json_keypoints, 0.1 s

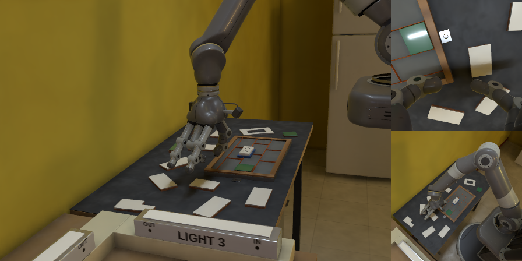R 508 210 61, -1 4 -100, 22 98 4, 45, tips 0 -36 158, 30 124 157, 0 33 161, -30 125 157. Base. Camera 50 1175 462, 44 -85 -29, -89 -45 -5
{"arm": {"points": [509.1, 205.4, 180.4, 501.3, 178.3, 59.3, 515.4, 242.0, 61.7], "thumb": [0.0, -35.6, 157.8], "index": [30.3, 124.3, 157.1], "middle": [0.0, 33.0, 160.5], "ring": [-30.3, 124.6, 157.0]}, "base": [0.0, 0.0, 0.000]}

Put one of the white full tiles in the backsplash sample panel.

{"arm": {"points": [553.6, 240.9, 178.2, 541.9, 214.6, 57.2, 567.4, 274.6, 59.3], "thumb": [0.0, -35.9, 157.9], "index": [30.3, 124.1, 157.5], "middle": [0.0, 32.7, 160.5], "ring": [-30.3, 124.8, 157.4]}}
